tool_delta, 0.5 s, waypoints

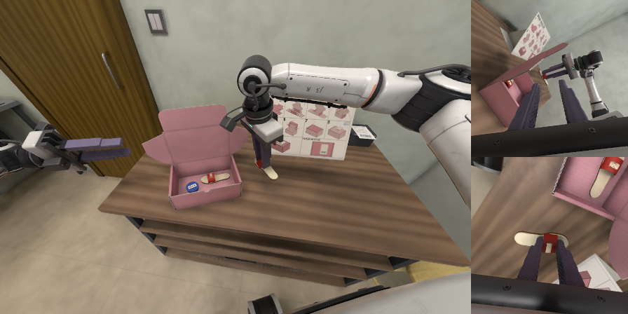R 87 347 357, 19 98 10, -45 0 89, 25. L -316 278 336, 98 4 21, 10 -95 -28, 36. Base. Head -14 43. Camera 1166, 0 68 73, 100 0 0

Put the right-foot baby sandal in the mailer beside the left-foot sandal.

R591521485481501411498 L513518515495504426500 B500500500 E501500
